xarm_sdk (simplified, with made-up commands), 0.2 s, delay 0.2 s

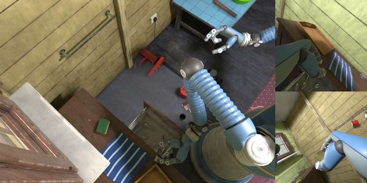R 647 -29 1066, -4 99 -16, 90 11 42, 43, tips 27 27 198, 27 122 200, 11 70 120, -18 65 106. L 253 588 839, 44 79 -44, 90 -41 16, 30, tips 26 -36 198, 27 -113 200, 11 -70 120, -19 -65 107. Camera 155 736 2270, 35 -15 -93, -49 -87 -4
right.set_servo_cartesian([647.4, -28.7, 1066.0, 110.5, -63.0, 163.9])
right.set_gripper_position(236)
right.move_thumb(26.7, 27.2, 198.2)
right.move_index(26.6, 121.6, 199.8)
right.move_middle(10.6, 69.7, 119.9)
right.move_ring(-18.1, 64.8, 106.4)
left.set_servo_cartesian([253.0, 587.6, 838.6, 159.9, -62.3, 83.3])
left.set_gripper_position(164)
left.move_thumb(25.9, -36.1, 197.9)
left.move_index(27.2, -113.5, 200.0)
left.move_middle(10.8, -69.8, 119.7)
left.move_ring(-18.6, -64.8, 106.6)

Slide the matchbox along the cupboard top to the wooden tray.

right.move_thumb(26.6, 27.5, 198.1)
right.move_index(26.0, 122.1, 199.8)
right.move_middle(10.6, 69.7, 120.0)
right.move_ring(-18.1, 64.8, 105.9)
left.set_servo_cartesian([237.1, 582.7, 832.9, 159.0, -61.3, 85.8])
left.set_gripper_position(184)
left.move_thumb(25.9, -36.3, 197.9)
left.move_index(23.8, -120.6, 200.6)
left.move_middle(10.7, -69.8, 119.8)
left.move_ring(-18.6, -65.0, 106.1)
